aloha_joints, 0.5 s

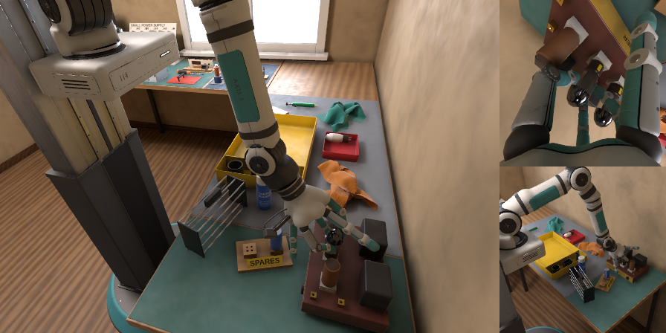R joints 15 64 101 -9 -25 -85, 680 -152 121, 63 -10 -77, 18 98 1, 30, tips 0 -21 145, 100 -33 140, 14 20 146, -13 20 146, -100 -33 140. Torso joints 870. Base. Camera 636 -552 632, -26 74 -62, 96 29 -6
[0.268, 1.113, 1.763, -0.161, -0.431, -1.484, 0.19, 0.000, -0.021, 0.145, 0.100, -0.033, 0.140, 0.014, 0.020, 0.146, -0.013, 0.020, 0.146, -0.100, -0.033, 0.140, 0.870, 0.000, 0.000, 0.000]

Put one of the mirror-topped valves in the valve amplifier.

[0.268, 1.121, 1.760, -0.156, -0.438, -1.487, 0.21, 0.000, -0.024, 0.144, 0.100, -0.032, 0.140, 0.014, 0.021, 0.145, -0.014, 0.021, 0.145, -0.100, -0.032, 0.140, 0.871, 0.000, 0.000, 0.000]
